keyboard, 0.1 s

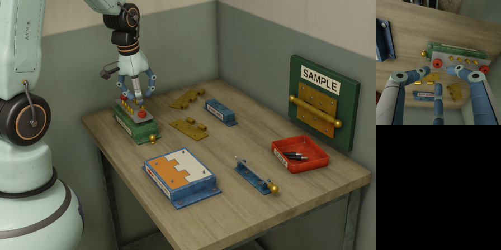R -180 591 1247, 7 99 10, -15 -9 98, 39, tips 0 -27 147, 24 14 146, -24 14 146. Base. Camera 728, -3 49 87, 100 6 0

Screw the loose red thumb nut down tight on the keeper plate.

> r13 i4 l3
